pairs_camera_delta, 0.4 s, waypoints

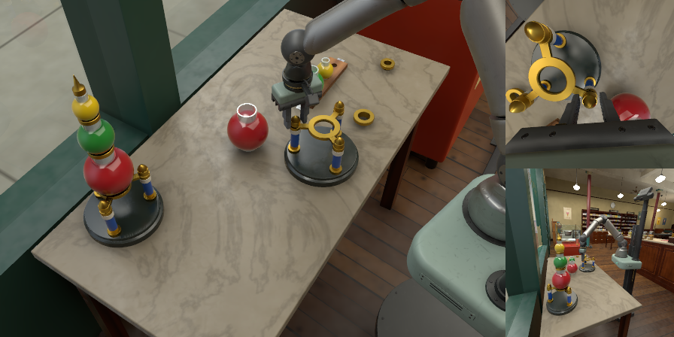R 106 -119 1327, 3 64 77, -91 33 -24, 34. Base. Camera 1085, -3 -64 -77

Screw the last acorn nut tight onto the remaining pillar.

position x=+0 y=+1 z=+2 rotation rx=-0.9 ry=-11.2 rz=-13.4 | base forward=+0 left=-1 turn_left=+0.0
